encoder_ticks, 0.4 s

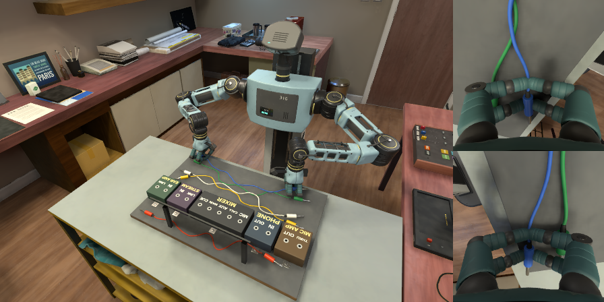R joints 42 67 -44 128 76 -100 65, 373 -257 8, 0 0 -100, 98 -21 0, 0, tips 19 -4 107, 19 6 107, -19 12 107, -19 -12 107. L joints 69 55 -74 123 79 -95 90, 392 183 7, 0 0 -100, -91 -43 0, 0, tips 19 5 107, 19 -5 107, -19 -12 107, -19 12 107. Torso joints 573. Base. Camera 1132 319 777, -68 -40 -61, -48 88 -4
2522,2807,1544,3508,2916,906,2789,0,19,-4,107,19,6,107,-19,12,107,-19,-12,107,2832,2679,1211,3444,2952,962,3074,0,19,5,107,19,-5,107,-19,-12,107,-19,12,107,573,0,0,2048

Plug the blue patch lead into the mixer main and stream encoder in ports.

2565,2812,1590,3520,2976,870,2820,0,19,7,97,19,-12,90,-19,-7,91,-19,7,90,2890,2681,1240,3458,3008,941,3100,0,19,-6,97,19,12,90,-19,6,91,-19,-6,91,573,0,0,2048
